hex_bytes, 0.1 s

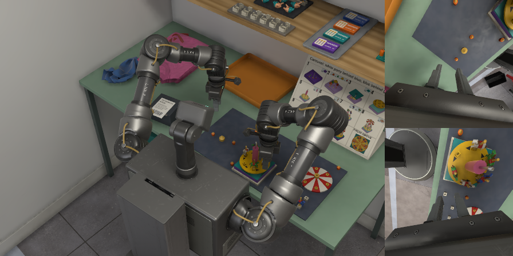R 214 1429 1206, 0 100 0, 26 0 96, 28. L 39 1408 1518, 0 100 0, -26 0 -97, 34. Base. Camera 1566, -3 71 70, 100 5 0

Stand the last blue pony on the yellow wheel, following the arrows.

6CF77A8647E97FC8F7BEB800800800800800800B13800800800
